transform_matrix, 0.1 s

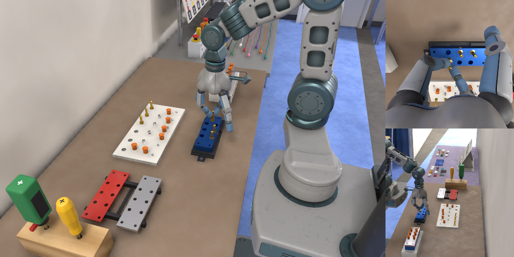R 365 -199 93, 0 0 -100, 66 75 0, 3, tips 0 -11 157, 98 0 156, 0 11 157, -98 0 155. Base. Camera 164 562 654, 26 -73 -63, -94 -33 -1
matrix: -0.749 0.662 0.004 0.365 0.662 0.749 -0.001 -0.199 -0.004 0.002 -1.000 0.093; gripper: 0.003; thumb: 0.000 -0.011 0.157; index: 0.098 0.000 0.156; middle: 0.000 0.011 0.157; ring: -0.098 0.000 0.155
base: 0.000 0.000 0.000

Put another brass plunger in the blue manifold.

matrix: -0.749 0.662 -0.003 0.353 0.662 0.749 -0.001 -0.204 0.001 -0.003 -1.000 0.081; gripper: 0.000; thumb: 0.000 -0.003 0.152; middle: 0.000 -0.003 0.149
